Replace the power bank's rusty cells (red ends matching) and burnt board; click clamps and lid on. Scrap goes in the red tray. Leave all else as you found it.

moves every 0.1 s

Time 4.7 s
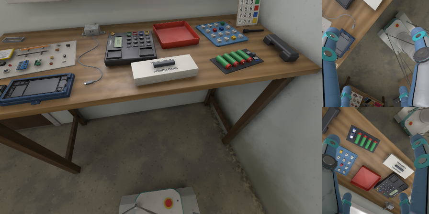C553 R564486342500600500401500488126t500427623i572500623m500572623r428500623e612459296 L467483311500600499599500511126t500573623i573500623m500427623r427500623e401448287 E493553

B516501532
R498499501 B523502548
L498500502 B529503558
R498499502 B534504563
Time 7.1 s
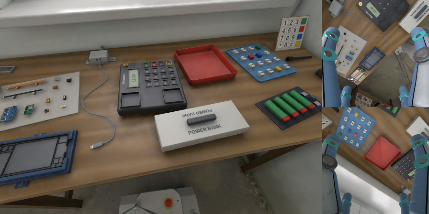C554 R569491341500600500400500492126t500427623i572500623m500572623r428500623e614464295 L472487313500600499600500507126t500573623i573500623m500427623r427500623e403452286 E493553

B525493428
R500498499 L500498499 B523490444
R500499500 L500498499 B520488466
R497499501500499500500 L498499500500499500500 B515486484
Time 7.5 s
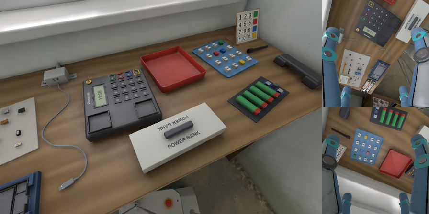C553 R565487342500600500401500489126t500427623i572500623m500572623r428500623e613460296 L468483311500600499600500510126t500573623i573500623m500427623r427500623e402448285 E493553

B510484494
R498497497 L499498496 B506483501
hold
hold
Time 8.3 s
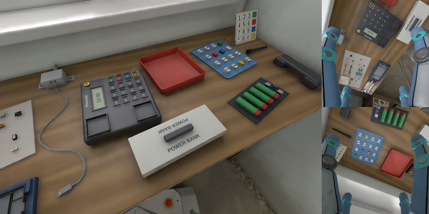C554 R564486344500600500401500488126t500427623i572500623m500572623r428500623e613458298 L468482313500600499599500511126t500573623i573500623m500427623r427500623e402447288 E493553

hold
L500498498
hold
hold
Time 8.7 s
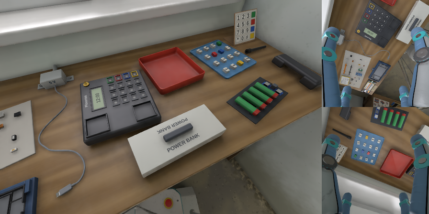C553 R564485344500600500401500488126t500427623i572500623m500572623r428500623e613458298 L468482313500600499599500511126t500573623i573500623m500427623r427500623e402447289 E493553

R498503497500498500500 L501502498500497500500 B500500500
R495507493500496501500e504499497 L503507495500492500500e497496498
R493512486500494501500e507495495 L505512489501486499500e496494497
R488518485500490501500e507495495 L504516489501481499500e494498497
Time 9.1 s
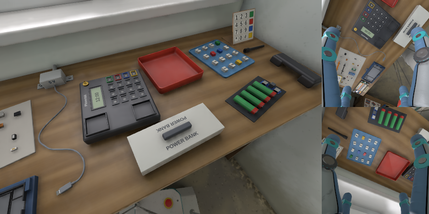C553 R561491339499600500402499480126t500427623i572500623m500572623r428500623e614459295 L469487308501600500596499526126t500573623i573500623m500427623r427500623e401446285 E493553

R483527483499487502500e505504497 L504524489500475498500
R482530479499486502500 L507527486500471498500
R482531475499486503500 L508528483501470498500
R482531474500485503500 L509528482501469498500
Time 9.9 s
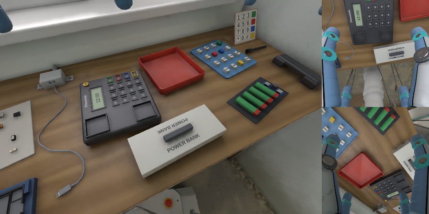C554 R546518321493600497419492442126t500427623i572500623m500572623r428500623e617470294 L475511298506600502542495591126t500573623i573500623m500427623r427500623e400457289 E493553

R483532474500485503500e497519499 L508528484499469497500
R483530476500485503500 L509527485499469497500
R482532476500485503500 L509529484499470497500
R482531476500486503500 L508529484499470497500
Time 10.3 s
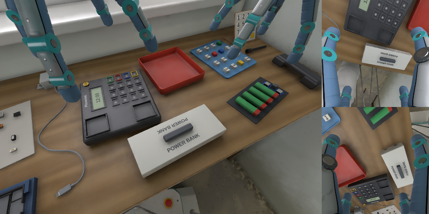C554 R539532311490599495434489425126t500427623i572500623m500572623r428500623e614479294 L479524291509600504498496600126t500573623i573500623m500427623r427500623e402466289 E493553

R483532475501486503500 L507529484498469497500
R483532476501485503500 L508528484498469496500
R482532476501485503500 L509528484498469496500
R482531476501486503500 L508528484498469496500
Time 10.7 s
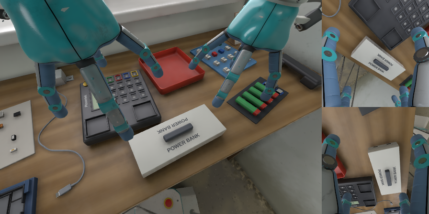C554 R531546301486599493452487413126t500427623i572500623m500572623r428500623e610489294 L483537285511599505454500589126t500573623i573500623m500427623r427500623e404478288 E493553

R483530477501486503500 L508529483498469496500
R485527479501487503500 L508529484497470496500
R489521483501490502500 L508529484497470496500
R492515488501493501500 L507528485497470496500
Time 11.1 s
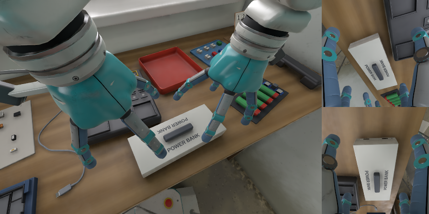C554 R525557293484598492468487406126t500427623i572500623m500572623r428500623e606497293 L486549278514599507420507560126t500573623i573500623m500427623r427500623e406494284 E493553

R495508493500496501500 L507525486497473496500e503540479
R497503496 L506521488498478497500e503543473
L504514491498484498500e502535475
L502509494499490499500e502522483
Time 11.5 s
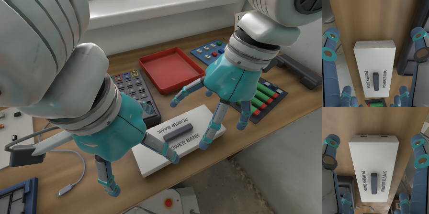C553 R524559292484598491471487405126t500427623i572500623m500572623r428500623e605499292 L488558274516598508406513533126t500573623i573500623m500427623r427500623e408510274 E493553

L501504497500495499500e501511491
hold
hold
hold
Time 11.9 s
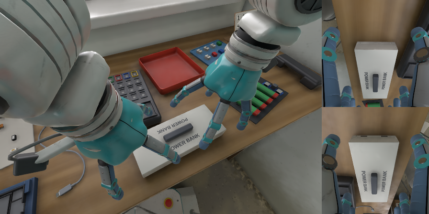C554 R524559292484598491471487405126t500427623i572500623m500572623r428500623e605499292 L489559274516598508406513531126t500573623i573500623m500427623r427500623e408513272 E493553

hold
hold
R501498499 L500498499
hold
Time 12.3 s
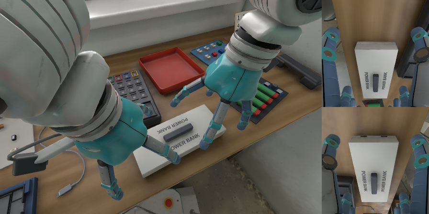C554 R524559292484598491471487405126t500427623i572500623m500572623r428500623e605499292 L489559274516598508406513531126t500573623i573500623m500427623r427500623e408513272 E493553

R500498499
hold
hold
R502501501 L502501501
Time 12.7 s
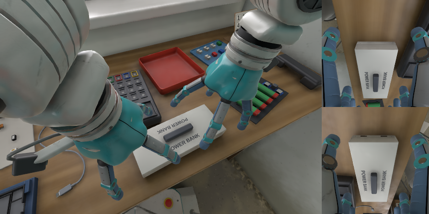C554 R524559292484598491471487405126t500427623i572500623m500572623r428500623e605499292 L489559274516598508406513531126t500573623i573500623m500427623r427500623e408513272 E493553

R504505502501500500500 L505504502
R506510503 L507509504500501501500
R506514504 L508513504
R504515502 L507514503500501500500
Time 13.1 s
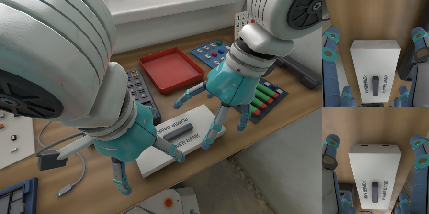C554 R526564294484598492470487405126t500427623i572500623m500572623r428500623e606500291 L492563275516598508406512532126t500573623i573500623m500427623r427500623e411514272 E493553

R502513501 L504514501
R500509500 L501511500
R500505499 L500507500
R500501499
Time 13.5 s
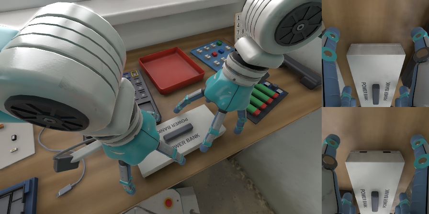C554 R526568294484598492471487405126t500427623i572500623m500572623r428500623e606502290 L492568276516598508406513532126t500573623i573500623m500427623r427500623e411516270 E493553

hold
hold
R500500499t500508500i492500500m500492500r508500500 L500500499t500492500i491500500m500509500r509500500
R500501499t500512500i488500500m500488500r512500500 L500502499t500488500i488500500m500512500r512500500
R500503500t500511500i489500500m500489500r511500500 L500504499t500489500i489500500m500511500r511500500
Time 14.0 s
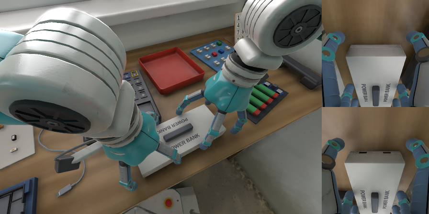C554 R526568294483598492471487405114t500436624i563500624m500564624r436500624e606502290 L492569276516598508406513532114t500564623i563500624m500436623r435500623e411516270 E493553

R500504500t500509499i490500499m500490499r507500499 L500505499t500491500i490500500m500510500r507500500
R501504500500499499500t500506500i490500500m500502500r497500500 L500504499t500494500i489500500m500498500r498500500
R501503500t500505500i489500500 L500503499500500500500t500495500i489500500
Rt500505500i488500500 Lt500495500i489500500
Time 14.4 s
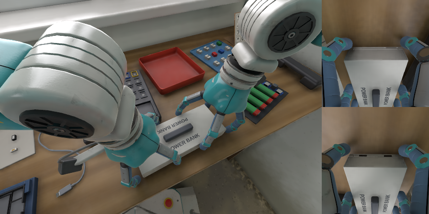C554 R526570294484598492471487405108t500444623i552500623m500566623r433500623e605503289 L492570276516598508406513532108t500556624i552500623m500435623r433500622e411517269 E493553

R500500499t500506500i489500500 L500501499t500494500i489500500
Rt500506500i490500500 Lt500494500i490500500
Rt500505500i495500500 Lt500495499i496500499
Rt500504500i496500500 Lt500496500i500500499
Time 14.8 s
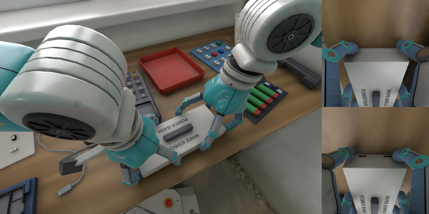C554 R526570294484598492471488405102t500450623i543500624m500566623r432500623e605503289 L492571276516598508406513532102t500550623i544500623m500434623r433500623e411517269 E493553

Rt500504500i501500500 Lt500496500
R500499499t500504500 L501499500t500496500
R500500499 L500500500
R500501499t500503500 Lt500497500
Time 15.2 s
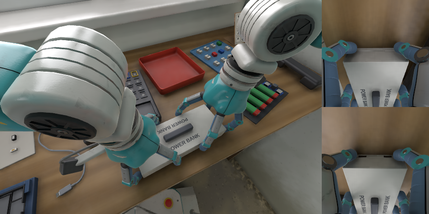C554 R527570294484598492471488405097t500455623i544500624m500566623r432500623e605503289 L492571276516598508406513532098t500545623i545500623m500434623r433500623e411517269 E493553

L500501499
R500501499t500502500 Lt500501500
R500501499t500507499i477500495m500474502r526500503 L501501499t500493499i477500496m500526502r527500503
Rt500523494i456500482m500448495r553500497 Lt500476494i456500483m500553495r554500496
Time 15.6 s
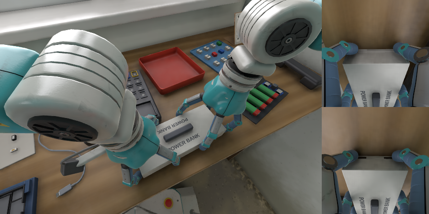C554 R527571294484598492471488405093t500457623i542500623m500563624r434500623e605503289 L492572276516598508406513532094t500544623i543500622m500437624r435500623e411517269 E493553

R499500499t500536486i446500467m500432481r570500483 L500500500t500463486i446500468m500568481r570500482
R499500499i449500468r569500482 Lt500467487r569500481
Rt500529488m500434480r570500481 L502500501t500471488i450500469m500566480r570500480
Rt500524490i454500471m500433479r570500480 Lt500474490m500566479
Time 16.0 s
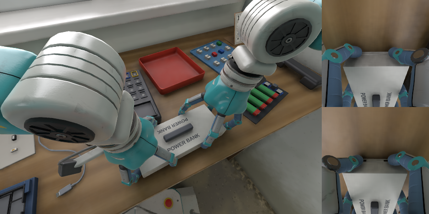C553 R528571294485599492471488405080t500466621i534500622m500560624r437500624e606503289 L491572275516598508406512532082t500535622i536500622m500440624r437500623e411517269 E493553

Li453500470r570500479
Rm499433479 Lt500475490
R496499497499500502500i455501471m499433479r570501480 Lm499566478r570499479
Ri455501471m499434479r570501480 L504499501501499498500i453499470m499566478r570499479
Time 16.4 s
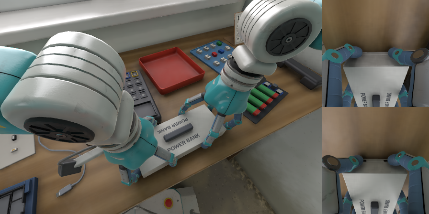C553 R528571295485598492471487405080t500466621i534500622m500560624r437500624e606503289 L491572275516598508406512532081t500535621i535500622m500440624r437500623e411517269 E493553

R496498497499501503500i455501471m498434479r570501480 L504498501502499497500i454499470m499566478r570499479
R496497497498501504500i455501471m498434479r570502480 L503497501502500496500i454499470m498566478r570499479
R496497498498500505500t500523491i455501471m498434478r570502480 L503497501503500496500i454499470m498566478r570498479
R496496498498500506500i455502471m498434478r570502480 L504496501503499495500t500477491i454499471m498566478r570498479e496505492
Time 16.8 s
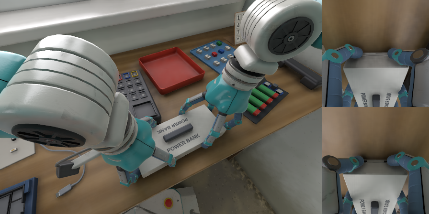C554 R528571294483598490472486405079t500468621i533500622m500560624r437500624e607503289 L491572275518598509407514533080t500534621i535500622m500440624r437500624e409518268 E493553

R496495497497501506500i456502473m497433478r569502480 L504495501503499494500i455498471m498566478r570498479e495508489
R496495497497501506500t500521492i457502473m497433478r569503480 L504495501503499494500t500478492i455498472m497566478r570498479e494508488
R492495495497501507500t500516493i461500473m500435480r568500481 L506494503504500494500t500482492i458500472m500565480r568500481e496506491
R491495494497500507500t500513494 L507493503504500494500t500484493i460500473e497503495
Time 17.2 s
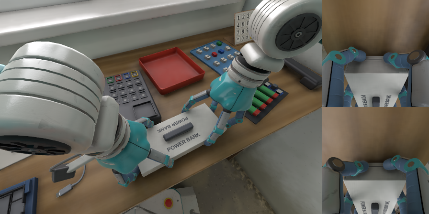C554 R529571295479597489471483406069t500477618i525500620m500560624r438500624e609502287 L490572275522597511407517532071t500525619i528500621m500440624r437500624e406520264 E493553

Rt500512495i464500475r567500482 L508494503503500494500i461500473
R490496494498500505500t500510496i466500477m500436482r566500483 L509494503503500495500t500487494
R490496494498500505500t500508497i468500479m500438484r564500485
Rt500506498i471500482m500441486r561500487 Lt500488495i463500474r567500482
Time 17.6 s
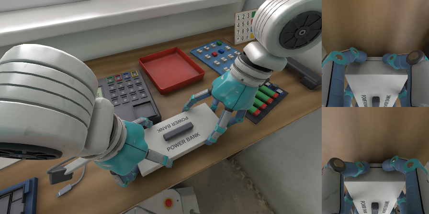C554 R530570296477596488472481406068t500479618i523500619m500560624r438500624e611501287 L490572274523597512407518532069t500523618i526500621m500441624r437500624e405520263 E493553

Rt500503498i473500484m500444488r558500489 Lt500489495m500564481
Rt500502499i475500485m500446490r555500491 Li464500475m500563481
Rt500498500i479500489m500452493r549500494 Lt500493497i467500479m500559485r562500486
R489497493499500503500t500492503i487500495m500463498r538500499 L510494504502500497500t500499500i474500486m500549492r552500493
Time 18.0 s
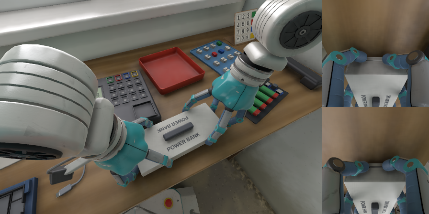C554 R529570296477596488472481406069t500478618i524500619m500560624r438500624e611501287 L490572274523597512407518532069t500523618i526500621m500441624r437500624e405520263 E493553

R489497493500500501500t500486504i495500498m500473500r527500501 L510495504501500498500t500506502i483500492m500538497r541500498
R489497493500500500500t500481505i503500501m500485502r516500502 L510495504500500500500t500512504i492500497m500526500r529500501
R488497493501500498500t500482503i508500502m500491502r509500502 L510494504499500501500t500510503i497500499m500516501r518500502
R489497493502500498500t500482503i517500505m500496502r504500502 L510495504499500502500t500499500i498500499m500506501r506500501
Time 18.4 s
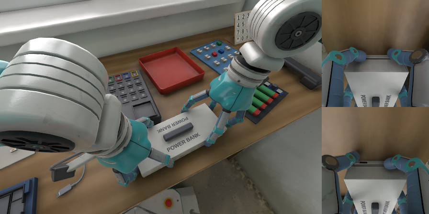C554 R529570295481598490471485405092t500457624i529500621m500562624r437500624e609502288 L490572275519598510406515532081t500534622i528500621m500439624r437500624e407520264 E493553

R489498493501500498500t500477502i533500506m500504501r496500501 L510495504500500501500t500492497i499500500m500500501r499500500
Rt500476500i539500502m500509499r490500499 L508496503500500501500t500494498i501500500m500499501r498500501
R495499496500501500500t500480498i535500497m500509499r490500498 Lt500499499i503500500m500498501r498500501
R499498499i526500494m500507499 L503497501t500503500i504500500m500497500r498500501
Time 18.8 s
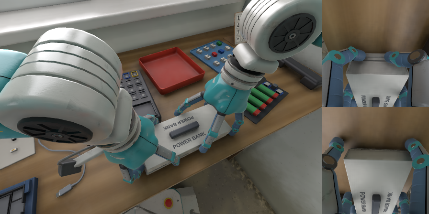C554 R526570294483598491471486405126t500431624i569500624m500572623r429500624e606503289 L492571276518598509406514532078t500528620i530500621m500436624r432500624e410520266 E493553

Ri512500496m500503499 Lt500523503i524500501m500491499r495500500
R500497500i502500500 L500497500t500534504i538500501m500490499r494500500
R500495499501500499500i496500501m500499500 L500496500499500501500t500536504i538500502m500493499r497500500
R500490499502500496500 L500491499498500504500t500523501i526500500
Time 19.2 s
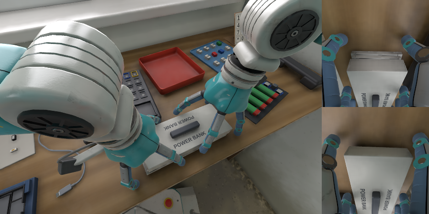C554 R526569294484598492471487405126t500428623i574500623m500573623r427500623e606502289 L492570276516598508406513532123t500563625i566500624m500427623r427500624e411520266 E493553

R499486499504500493500 L500485499497500507500t500514499m500501500r500500499
R498481499505500491500 L499480500495500509500r500500499
R497479498506500490500 L496479499495500511500t500504499
R495483497504500492500 L488483496496500509500
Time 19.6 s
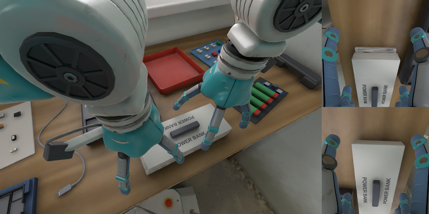C554 R526562294495600498470497405126t500428623i573500623m500573623r427500623e600500294 L491563276505600503405503532126t500572624i573500623m500428623r428500623e417517271 E493553

R491488495502500495500t500504500i495500500m500495500r504500500 L479488493497500505500t500496500i496500500m500504500r504500500
R488493493t500512500i487500500m500488500r512500500 L471491491t500488500i488500500m500512500r512500500
R487495492m500488500r512500500 L467494489r512500500e468495493
R488496493t500510500i489500500m500489500r511500500 L466495489t500490499i490500499m500510499r511500499
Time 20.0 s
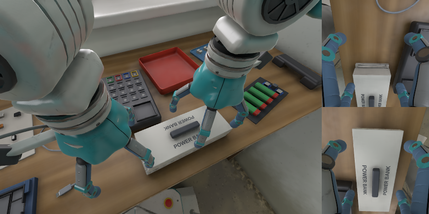C554 R521559291500600500470500405110t500439623i561500623m500561623r438500624e594500297 L478559272500600500405500532110t500562624i562500624m500439624r439500623e408515270 E493553

R488497493t500506500i489500500m500489500r510500500 L468495490t500494499i490500499m500510499r511500499
R487497492t500505500i488500500m500489500r511500500 L473496491t500494500i489500500m500511500r510500500
R487497492t500505500i488500500m500489500r511500500 L481497493t500495500i495500500m500505500r506500500
R488497493t500506500i488500500m500489500r511500500 L489498496t500494500i495500500m500505500r504500500
